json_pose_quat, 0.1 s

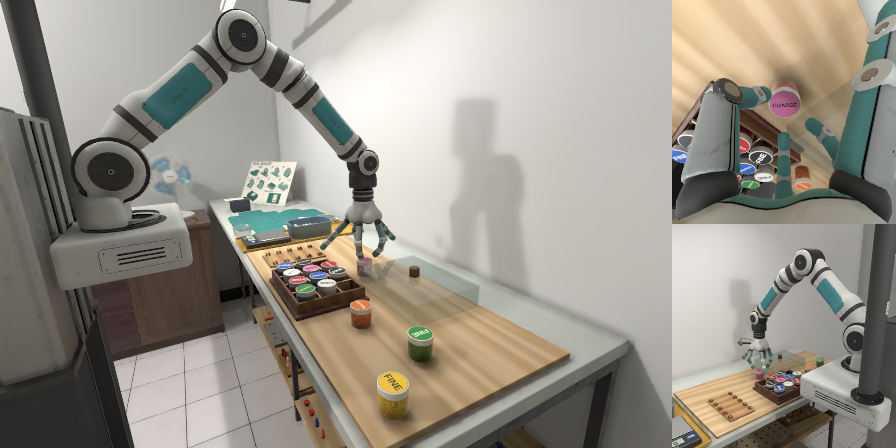R 625 5 950, -1 0 -100, -18 -98 0, 58, tips 0 -37 146, 113 -36 129, 22 30 146, -22 30 147, -113 -37 129. Base. Camera 138 -745 1264, 45 85 -25, 88 -48 -4
{"arm": {"position": [0.625, 0.005, 0.950], "rotation": [0.000, -0.996, 0.092, 0.004], "gripper": 0.058, "thumb": [0.000, -0.037, 0.146], "index": [0.113, -0.036, 0.129], "middle": [0.022, 0.030, 0.146], "ring": [-0.022, 0.030, 0.147], "little": [-0.113, -0.037, 0.129]}, "base": [0.000, 0.000, 0.000]}

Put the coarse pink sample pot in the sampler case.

{"arm": {"position": [0.626, 0.005, 0.944], "rotation": [0.001, -0.996, 0.088, 0.001], "index": [0.113, -0.037, 0.129], "middle": [0.022, 0.029, 0.146]}}
